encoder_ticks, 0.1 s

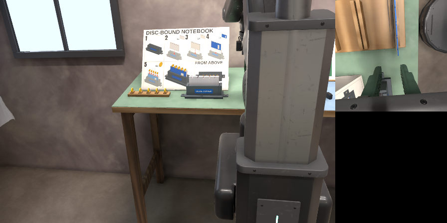R joints -12 38 86 0 55 -78, 560 39 142, 0 0 -100, -100 0 0, 32. Torso joints 464. Base. Camera -708 87 551, 88 21 -42, 20 -98 -7
1913,2484,3031,2050,2672,1159,32,464,0,0,2048

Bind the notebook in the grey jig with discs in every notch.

1965,2469,3057,2049,2663,1112,36,464,0,0,2048
